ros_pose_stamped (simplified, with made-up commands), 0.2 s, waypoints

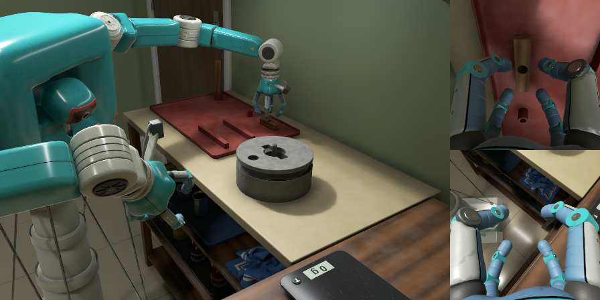R 451 -244 961, 3 71 -70, 69 -53 -50, 53, tips 0 -33 123, 34 0 123, 0 33 123, -33 0 123. L 481 559 818, 0 0 -100, 4 -100 0, 46, tips 0 29 123, 29 0 123, 0 -29 123, -29 0 123. Base. Camera 706 -782 1342, -25 86 -44, 96 27 -2
right_pose: {position: {x: 0.4512, y: -0.2438, z: 0.9612}, orientation: {x: -0.860, y: -0.337, z: -0.156, w: 0.351}}
right_gripper: {position: 0.0533}
right_thumb: {thumb_x: 0.0000, thumb_y: -0.0335, thumb_z: 0.1231}
right_index: {index_x: 0.0338, index_y: 0.0000, index_z: 0.1232}
right_middle: {middle_x: 0.0000, middle_y: 0.0332, middle_z: 0.1230}
right_ring: {ring_x: -0.0332, ring_y: 0.0000, ring_z: 0.1231}
left_pose: {position: {x: 0.4806, y: 0.5593, z: 0.8177}, orientation: {x: -1.000, y: -0.018, z: 0.002, w: 0.002}}
left_gripper: {position: 0.0455}
left_thumb: {thumb_x: 0.0000, thumb_y: 0.0295, thumb_z: 0.1231}
left_index: {index_x: 0.0293, index_y: 0.0000, index_z: 0.1233}
left_middle: {middle_x: 0.0000, middle_y: -0.0295, middle_z: 0.1233}
left_ring: {ring_x: -0.0293, ring_y: 0.0000, ring_z: 0.1232}
base: {forward: 0.0000, left: 0.0000, turn_left: 0.000}

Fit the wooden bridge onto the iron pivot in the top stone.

right_pose: {position: {x: 0.4510, y: -0.2439, z: 0.9613}, orientation: {x: -0.860, y: -0.337, z: -0.156, w: 0.351}}
right_gripper: {position: 0.0534}
right_thumb: {thumb_x: 0.0000, thumb_y: -0.0338, thumb_z: 0.1230}
right_index: {index_x: 0.0339, index_y: 0.0000, index_z: 0.1224}
right_middle: {middle_x: 0.0000, middle_y: 0.0331, middle_z: 0.1229}
right_ring: {ring_x: -0.0331, ring_y: 0.0000, ring_z: 0.1226}
left_pose: {position: {x: 0.4805, y: 0.5590, z: 0.8183}, orientation: {x: -1.000, y: -0.020, z: -0.001, w: 0.005}}
left_gripper: {position: 0.0459}
left_thumb: {thumb_x: 0.0000, thumb_y: 0.0293, thumb_z: 0.1230}
left_index: {index_x: 0.0298, index_y: 0.0000, index_z: 0.1236}
left_middle: {middle_x: 0.0000, middle_y: -0.0300, middle_z: 0.1236}
left_ring: {ring_x: -0.0294, ring_y: 0.0000, ring_z: 0.1231}
